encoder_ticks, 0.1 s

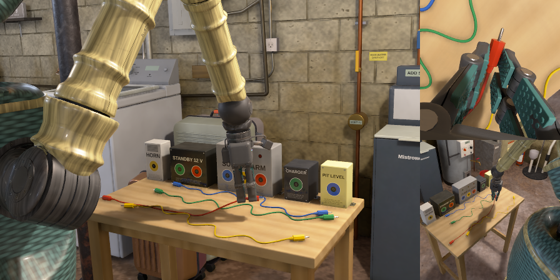R joints 152 4 10 122 -25 -31 80, 630 -182 72, 6 -8 -100, -79 -61 0, 14. Torso joints 521. Camera -329 -994 507, 70 68 -22, 69 -72 -5
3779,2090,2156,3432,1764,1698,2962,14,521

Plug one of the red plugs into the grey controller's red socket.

3752,2134,2209,3396,1678,1669,2827,0,521
